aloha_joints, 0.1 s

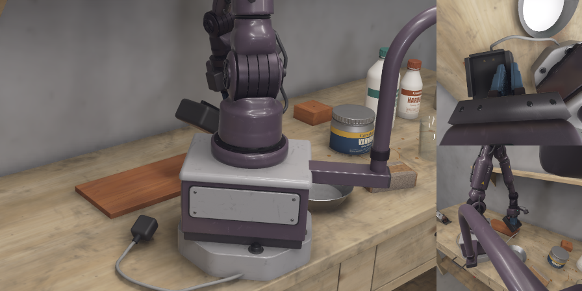R joints -16 13 3 143 -29 30 -86, 235 37 163, 4 -23 -97, -76 -64 12, 11. Camera -1064 -54 659, 91 9 -41, 11 -99 3
[-0.286, 0.219, 0.050, 2.496, -0.503, 0.520, -1.494, 0.11]

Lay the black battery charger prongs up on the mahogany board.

[-0.613, 0.265, -0.052, 2.540, -0.795, 0.487, -0.993, 0.00]
